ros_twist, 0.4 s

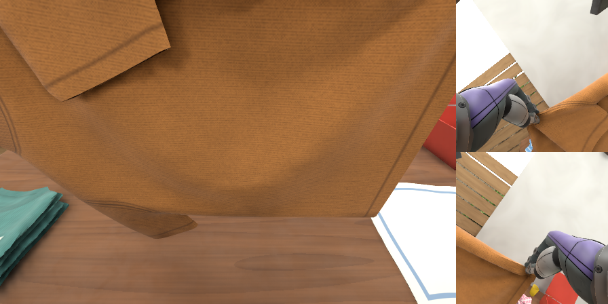R 401 -181 426, 56 0 -83, 83 0 56, 0, tips 16 44 124, 22 51 126, 7 52 126, -12 47 122. L 402 170 426, 56 0 -83, -83 0 -56, 0, tips 17 -39 125, 22 -52 126, 8 -54 127, -12 -47 122. Base. Head 0 35. Camera 219 0 368, 82 0 -58, 0 -100 0

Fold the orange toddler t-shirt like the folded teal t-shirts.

right_twist: {linear: {x: -0.012, y: 0.000, z: 0.023}, angular: {x: 0.00, y: -0.04, z: 0.00}}
right_gripper: {position: 0.000}
right_thumb: {thumb_x: 0.000, thumb_y: 0.000, thumb_z: 0.000}
right_index: {index_x: 0.000, index_y: 0.000, index_z: 0.000}
right_middle: {middle_x: 0.000, middle_y: 0.000, middle_z: 0.000}
right_ring: {ring_x: 0.000, ring_y: 0.000, ring_z: 0.000}
left_twist: {linear: {x: -0.013, y: -0.001, z: 0.023}, angular: {x: 0.00, y: -0.04, z: 0.00}}
left_gripper: {position: 0.000}
left_thumb: {thumb_x: 0.000, thumb_y: 0.000, thumb_z: 0.000}
left_index: {index_x: 0.000, index_y: 0.000, index_z: 0.000}
left_middle: {middle_x: 0.000, middle_y: 0.000, middle_z: 0.000}
left_ring: {ring_x: 0.000, ring_y: 0.000, ring_z: 0.000}
cmd_vel: {linear: {x: 0.000, y: 0.000}, angular: {z: 0.000}}
head: {pan: 0.00, tilt: 0.00}
